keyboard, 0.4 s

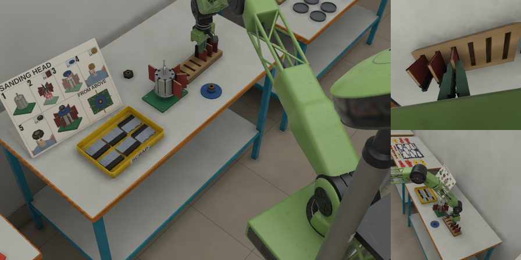R 68 1443 1702, 0 100 0, -62 0 -79, 5. Base. Camera 1506, 2 76 66, 100 -3 0

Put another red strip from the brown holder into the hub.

> a10 r51 s13 e4 x5
